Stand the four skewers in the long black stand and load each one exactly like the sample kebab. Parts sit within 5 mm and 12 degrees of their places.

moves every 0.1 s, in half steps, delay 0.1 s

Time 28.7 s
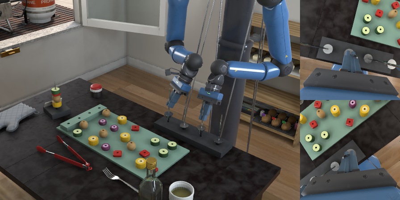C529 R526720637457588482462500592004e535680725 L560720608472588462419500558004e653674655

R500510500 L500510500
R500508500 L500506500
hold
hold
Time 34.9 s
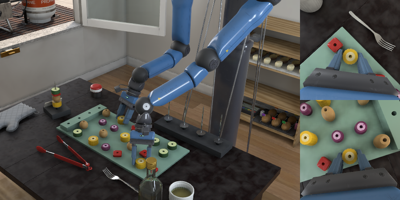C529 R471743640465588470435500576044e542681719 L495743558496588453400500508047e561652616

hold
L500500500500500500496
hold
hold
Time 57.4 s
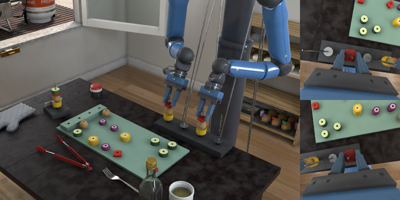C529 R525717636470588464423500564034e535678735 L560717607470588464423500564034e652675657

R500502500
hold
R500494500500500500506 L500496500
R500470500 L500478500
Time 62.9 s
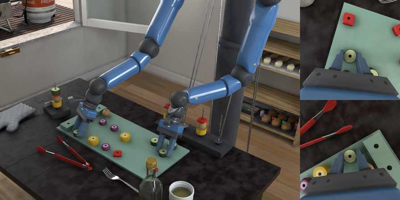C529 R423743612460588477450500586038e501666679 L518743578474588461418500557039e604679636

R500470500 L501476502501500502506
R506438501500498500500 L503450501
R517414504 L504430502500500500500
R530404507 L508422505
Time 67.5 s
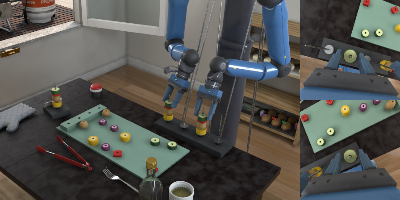C529 R525716636461588474444500583053e534679729 L560716607474588461417500555053e650675655

R500470500e498468501 L500470500e500468500
R500458500e500458500 L500458500e500458500
R501448502e500458500 L500448500e497458499
R501450502e499458498 L500450500e497460499
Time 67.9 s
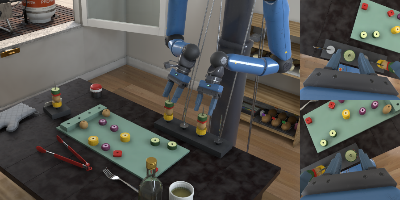C529 R525709636461588474444500583053e534674729 L560709607474588461417500555053e650670655

R500458500e500460500 L500458500e500460500
R499460498e500460500 L500460500e500460500
R499458498e500460500 L500460500e500460500
R500460500e500460500 L500462500e500460500
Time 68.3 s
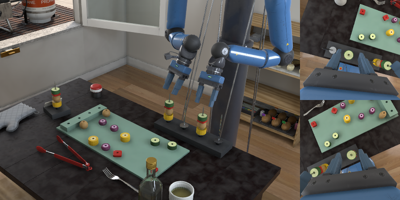C529 R525699636461588474444500583053e534665728 L560699607474588461417500555053e650661654

R500460500e500460500 L500460500e500460500
R500466500e499460503 L500464500e500460500
R500478500e499462503 L500476500e503462501
hold
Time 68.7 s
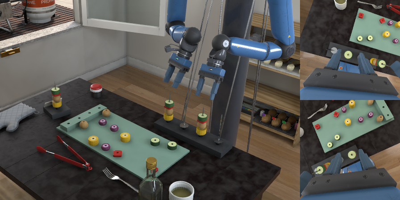C529 R525691636461588474444500583053e534656728 L560691607474588461417500555053e650652654

R501498502
hold
hold
hold
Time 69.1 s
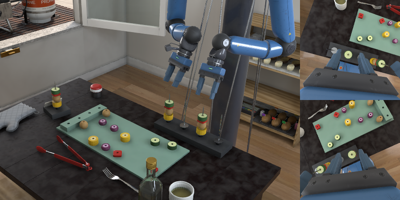C529 R525690636461588474444500583053e534653729 L560690607474588461417500555053e650649655

R471492507500508500497 L477492505500504500500
R439484513500518500500 L452484510499506498500
R416480518500524500500 L429478512499508498500
R403476519500530500500 L416476514500510500500
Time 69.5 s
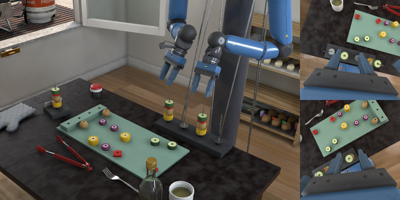C529 R517688638460589477451500587050e536653729 L553688609473588461418501558053e646651652

R398474523501532502500 L413474516500512500500
R398472523499532503500 L414474517500512500500
R400472522499532503500 L415474516501510502500
R400472522501530502500 L415474516503510501500
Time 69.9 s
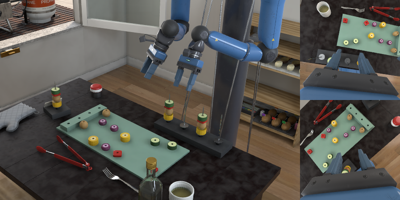C529 R497684642456589486470500595050e540654725 L536683611470588463423501564053e629654646

R398474523501530502500 L415474516502512499500
R398474523501532502500 L414474515500512500500
R398472523501532502500 L413474516500510500500
R398472523500532500500 L415474516500510500500
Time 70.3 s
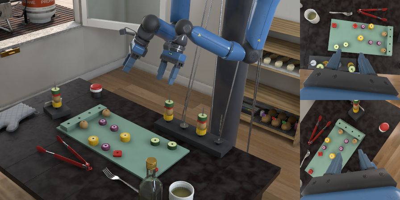C529 R472677648454589498496500600050e538655715 L515677615467588467429501571053e610654644

R400474522500532500500 L415474516500512500500
R400472522501530502500 L415474516501512502500
R401472523501530502500 L415474516501510502500
R403472522501532502500 L415474516500510500500
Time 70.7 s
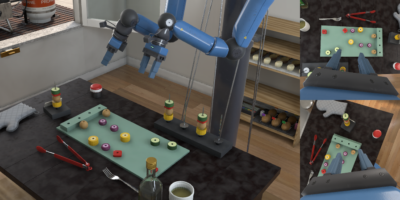C529 R450672653455589509519500598050e527654702 L496672619465589470435500576053e592650642

R401474521501532502500 L415474516498512501500
R400474522499530503500 L415474516501512502500
R401472523498530501500 L415474516501510502500
R404472521500530500500 L417472515500510500500
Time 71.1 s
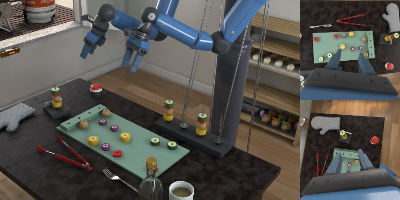C529 R428666658458588520542500591050e512649692 L477666622462589473442500581053e576643642

R410474520501530502500 L423474516500510500500
R419476519501526502500 L429478515501510502500
R440482515500518500500 L447484510501508502500
R463488509500512500500 L468488506
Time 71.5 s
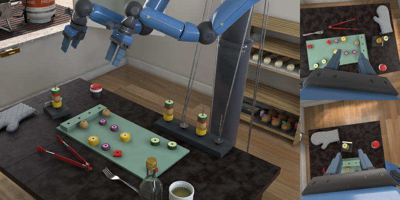C529 R409661662463588528560499580050e495640686 L460661625461589476448500585053e561633643

R483494504499506503500 L488492503498502501500
hold
L503498501
R503498501500500500500
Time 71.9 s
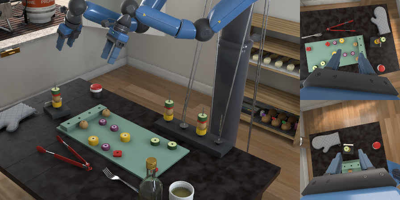C529 R406660663463588530563500577050e491637684 L457660626460588476449501586053e558630643

B500501501
B499503511
B497506528
B495508544
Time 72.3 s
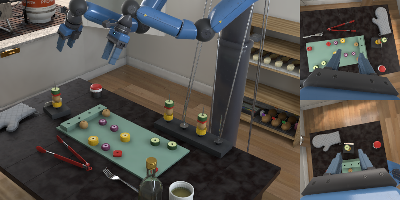C529 R407661659463588529562500579050e491637683 L459660623461588475447501585053e559630642

B494510550
B495509544
B496507529
R497500503 B498502511
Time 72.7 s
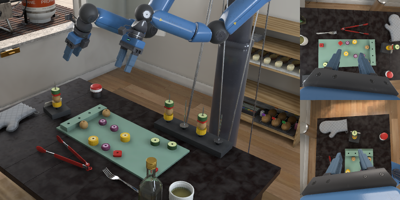C529 R419660632459588524550500586050e498637669 L476660604464588470436500577053e571630638

hold
hold
hold
hold
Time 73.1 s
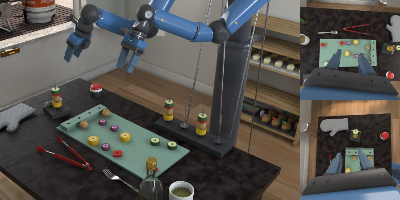C529 R418660632459588523550500587050e499637667 L475660605465588469435501576053e573630637

hold
hold
hold
hold
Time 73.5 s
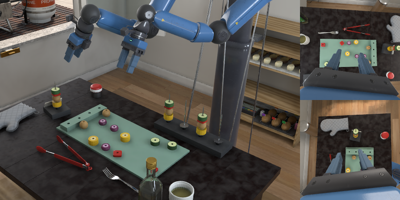C529 R420660631459588523550500587050e499637667 L477660603464588469435500576053e572630637

hold
L496502502
R502510499e500510500 L502510499e500510500
R504522498e500524500 L504522498e500524500
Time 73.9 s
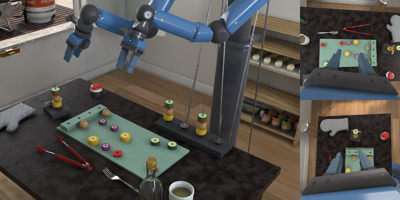C529 R419660632459588523550500587050e499637667 L476661604465588469435501576053e573630637

R504536498e500536500 L504536498e500536500
R500546500e501542502 L500546500e502542499
R498550501e501544502 L498550501e503544501
R498544501e500542500 L498544501e500542500
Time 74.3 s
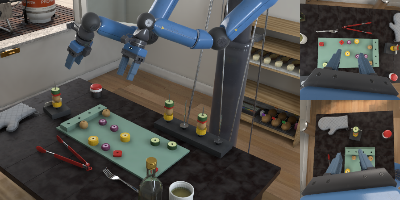C529 R420669631459588523550500587050e500644667 L477670604465588469435501576053e573637637

R500542500e500542500 L500542500e500542500
R502540499e500542500 L500538500e500542500
R503540501e500542500 L502540499e500542500
R501540502e500542500 L502538499e500540500
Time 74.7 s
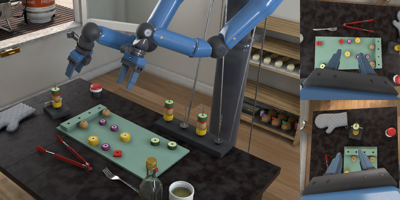C529 R419678631459588523550500587050e500653667 L476678604465588469435501576053e573646637

R500540500e500540500 L501540502e500540500
R500538500e500540500 L499538503e500540500
R500534500e499540498 L500534500e498540501
R500524500e497534497 L500524500e497536499
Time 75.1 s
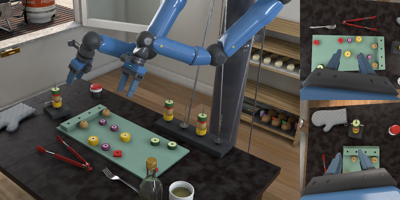C529 R419687631459588523550500587050e500662667 L476687604465588469435501576053e573655637

hold
hold
hold
hold
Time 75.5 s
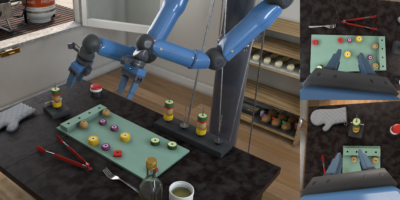C529 R419690631459588523550500587050e499667667 L476690604464588469435500576053e572660637

hold
L502528499
L502556499
L502576499
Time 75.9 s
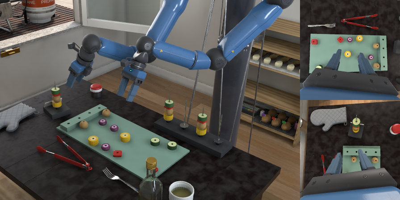C529 R419690631459588523550500587050e499667667 L476692604465588469435501576053e573660637

L500586500501500502500
L503594501
L503594501
L501588502
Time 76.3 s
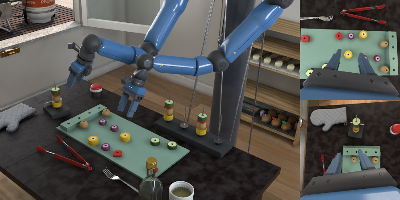C529 R419690631459588523550500587050e499667667 L477714604464588470435500576053e576663638

L501578502
L501558502
L500536500
L500516500
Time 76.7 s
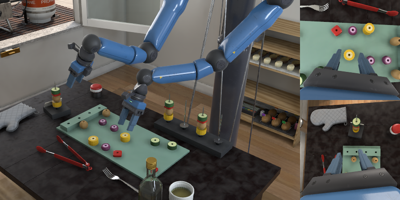C529 R419690631459588523550500587050e499667667 L477729604464588470435500576053e575662638

hold
hold
hold
L501514502500500500496
L501528502
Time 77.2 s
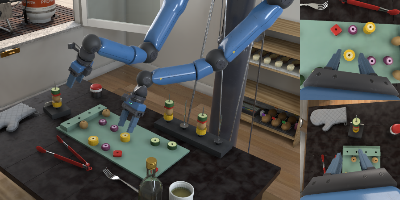C529 R419690631459588523550500587050e499667667 L477731604464588470435500576053e574661638

L500540500
L498548501
L498542501
L500526500
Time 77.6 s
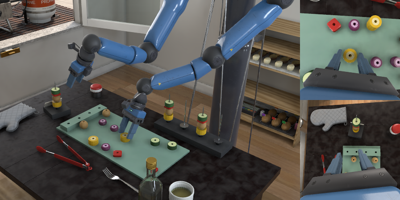C529 R419690631459588523550500587050e499667667 L477739604464588470435500576049e571658637

L502512499
hold
hold
L501498502500500500496
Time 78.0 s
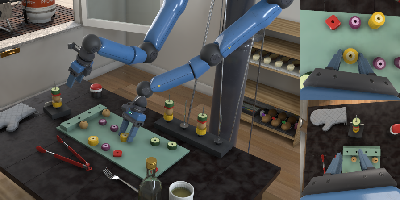C529 R419690631459588523550500587050e499667667 L477743604464588470435500576049e568655636

hold
hold
L500500500500500500496
hold
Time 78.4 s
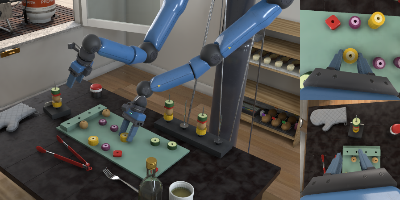C529 R419690631459588523550500587050e499667667 L477742604464588470435500576045e568655636

L500500500500500500496
hold
hold
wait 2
R506520498 L502472499500500500506
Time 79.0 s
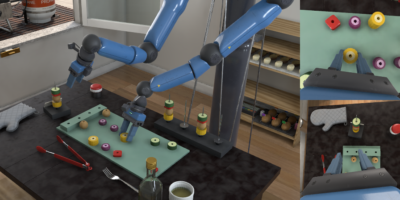C529 R419690631459588523550500587050e499667667 L477743604464588470435500576041e568655636

R509540496 L504442498500498500500
R513554495 L513424499
R517562493 L523414499500496500500
R518570492 L541412495500494500500
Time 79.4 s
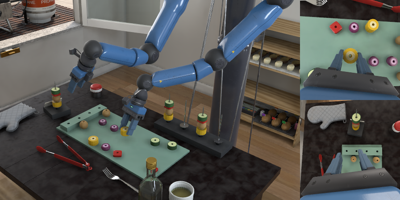C529 R421698631459588523550500587050e502668668 L478732604464588469435500576041e575662638

R517574493 L555414492499494498500
R516574491 L568424491499494498500
R518574490 L579434490500494500500
R516570491 L589446490500492500500
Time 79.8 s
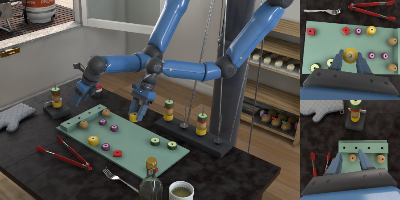C529 R424714629459588524550500587050e506671670 L489714603466588468432500573041e587671639

R517564493 L595454488499492498500
R513552495 L599462488499492498500
R509534496 L601470487500492500500
R504516498 L603476487500492500500
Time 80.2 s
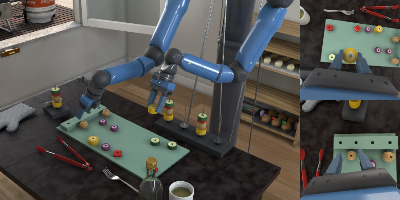C529 R428728627459588524550500587050e508672670 L509703601467588466428500569041e601678641

R503506501 L603480487499492498500
L604482488499492498500
L606486488501490497500
L607490487501490497500
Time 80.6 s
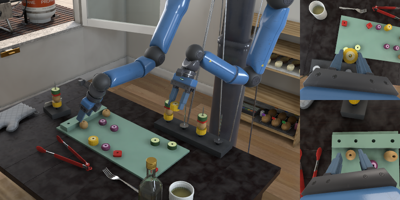C529 R428730627459588523550500587050e508672670 L532698598469588464424500565041e617683644

L607492487499492498500
L606494488500492500500
L606498488500492500500
L601500487499492498500
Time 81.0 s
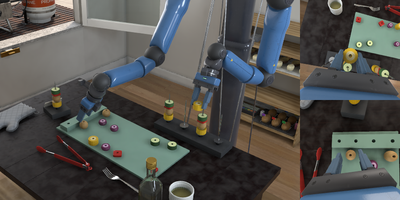C529 R428730627459588523550500587050e508672670 L555696596471588463420499560041e633685649

L593500489499492498500
L570506490
L542514495500496500500
L519512498
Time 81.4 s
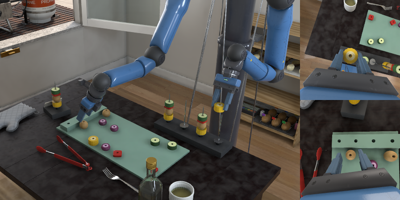C529 R428730627459588523550500587050e508672670 L575696593473588462418500557041e645684659

hold
hold
hold
L500500500
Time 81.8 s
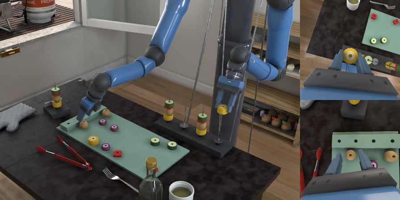C529 R428730627459588523550500587050e508672670 L577698593474588461417500556041e647683661

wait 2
L500506500
L500514500
L501526502
R500502500500500500496 L501540502
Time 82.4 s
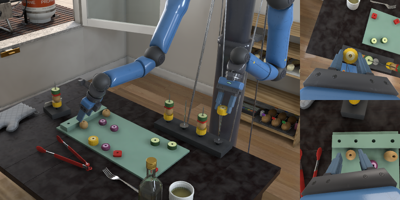C529 R428730627459588523550500587050e508672670 L577700593474588461417500556041e648683661

R497512499 L501558502
R497524499 L500572500
R498528501500500500496 L500580500
R500528500500500500497 L500580500
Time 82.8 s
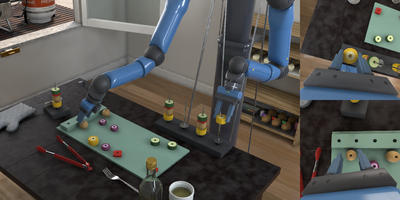C529 R428733627459588523550500587046e507672670 L577712593474589461417500556041e652682664

R500528500 L503580501
R500528500 L503576501
R500524500 L501554502
R500520500 L500528500
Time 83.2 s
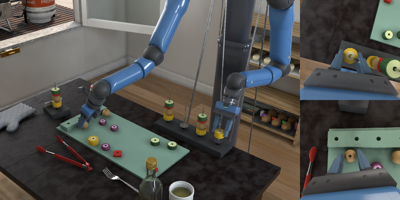C529 R428740627459588523550500587043e506671669 L577730593474588461417500556041e654681667

R500512500 L500512500
hold
hold
R500500500500500500496 L501500502500500500514
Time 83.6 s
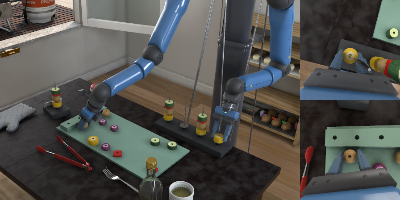C529 R428742627459588523550500587043e506670668 L577734593474588461417500556041e654681667

hold
hold
R500500500500500500496
hold
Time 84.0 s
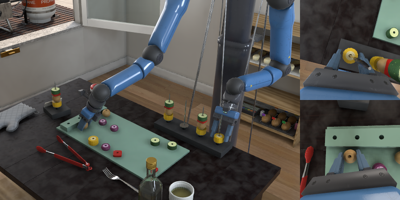C529 R428743627459588523550500587036e506670668 L577734593474588461417500556055e655681667

R501498502500500500496
hold
R500500500
hold
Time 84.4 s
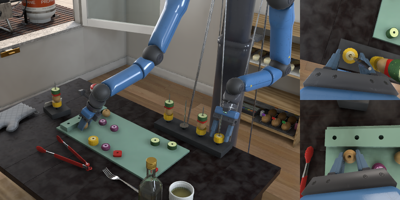C529 R428743627459588523550500587036e506671668 L577734593474588461417500556055e655681667

hold
hold
R502470499500496500500 L500478500
R506440498500492500500 L500454500
R519418494500484500500 L500438500
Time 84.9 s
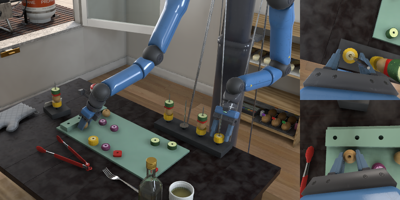C529 R428742627459588523549500587036e507671669 L577733593474588461417500556055e655681667

R535410491500476500500 L500428500
R554414488500470500500 L502424499500496500500
R567424484502468499500 L503424497500492500500
R578438480502466499500 L505424491500488500500
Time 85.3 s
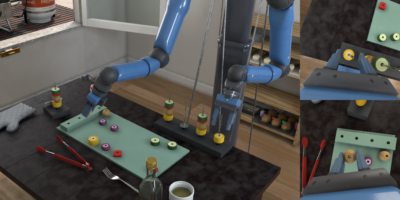C529 R435722625456588515533501594036e515676675 L577717593474588461416500555055e653681666

R586448478500466500500 L510426487500484500500
R590458477500464500500 L517430478499482498500
R592464476502464499500 L525438467499480498500
R592468476502464499500 L534454457500476500500
